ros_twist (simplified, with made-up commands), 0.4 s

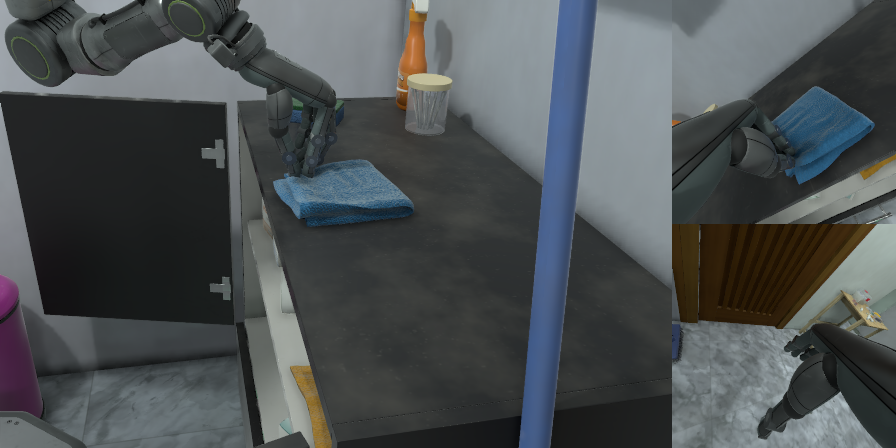R 687 -496 870, 0 0 -100, 100 0 0, 114, tips 18 -13 147, 25 124 148, 5 125 149, -15 125 145, -33 123 122. L 446 436 831, 4 3 -100, -75 -66 -5, 0, tips 18 -44 150, 25 -60 150, 5 -60 149, -15 -58 145, -33 -59 130. Camera 856 -268 1162, -40 79 -46, 88 47 4

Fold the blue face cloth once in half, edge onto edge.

right_twist: {linear: {x: 0.000, y: 0.000, z: 0.000}, angular: {x: 0.00, y: 0.00, z: 0.00}}
right_gripper: {position: 0.114}
right_thumb: {thumb_x: 0.000, thumb_y: 0.000, thumb_z: 0.000}
right_index: {index_x: 0.000, index_y: 0.000, index_z: 0.000}
right_middle: {middle_x: 0.000, middle_y: 0.000, middle_z: 0.000}
right_ring: {ring_x: 0.000, ring_y: 0.000, ring_z: 0.000}
right_little: {little_x: 0.000, little_y: 0.000, little_z: 0.000}
left_twist: {linear: {x: 0.005, y: 0.006, z: 0.062}, angular: {x: 0.00, y: 0.00, z: 0.00}}
left_gripper: {position: 0.000}
left_thumb: {thumb_x: 0.001, thumb_y: -0.011, thumb_z: -0.007}
left_index: {index_x: -0.001, index_y: 0.006, index_z: -0.004}
left_middle: {middle_x: 0.000, middle_y: 0.003, middle_z: -0.003}
left_ring: {ring_x: 0.000, ring_y: 0.000, ring_z: 0.000}
left_little: {little_x: 0.000, little_y: 0.000, little_z: 0.000}
